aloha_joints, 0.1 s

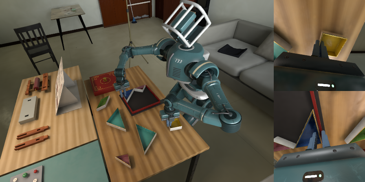R joints 83 37 -88 99 -96 88 -30, 464 -143 41, 0 0 -100, 100 5 0, 16. L joints 81 73 -95 139 -102 83 -36, 291 251 27, -1 -1 -100, -97 22 1, 2. Torso joints 279. Base. Camera 674 811 858, -25 -73 -63, -92 38 -8
[1.416, 1.270, -1.664, 2.426, -1.773, 1.443, -0.627, 0.02, 1.440, 0.645, -1.541, 1.733, -1.682, 1.539, -0.531, 0.15, 0.279, 0.000, 0.000, 0.000]

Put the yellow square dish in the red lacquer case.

[1.428, 1.272, -1.654, 2.430, -1.754, 1.456, -0.628, 0.00, 1.448, 0.646, -1.536, 1.736, -1.674, 1.548, -0.530, 0.15, 0.280, 0.000, 0.000, 0.000]
